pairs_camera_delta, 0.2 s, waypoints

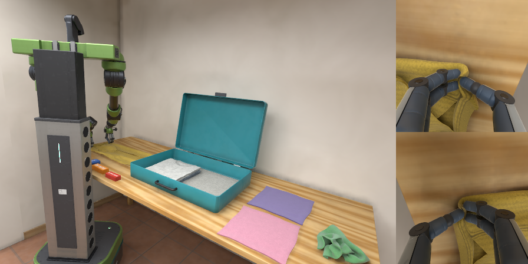R -832 97 2109, 0 98 18, 82 10 -56, 0, tips 0 -5 137, 12 10 141, -12 11 142. L -943 130 1938, 1 98 18, -82 -9 56, 0, tips 0 5 137, 12 -11 141, -12 -10 142. Base. Camera 636, 6 -97 -23

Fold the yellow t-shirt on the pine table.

R: position x=+7 y=+2 z=-5 rotation rx=+0.0 ry=+0.1 rz=+0.0 thumb thumb_x=+0 thumb_y=+4 thumb_z=+2 index index_x=+0 index_y=-8 index_z=+0 middle middle_x=+0 middle_y=-8 middle_z=+0 | L: position x=+7 y=+3 z=-5 rotation rx=+0.3 ry=+0.0 rz=+0.5 thumb thumb_x=+0 thumb_y=-5 thumb_z=+1 index index_x=+0 index_y=+7 index_z=+0 middle middle_x=+0 middle_y=+8 middle_z=-1 | base forward=+0 left=+0 turn_left=+0.1
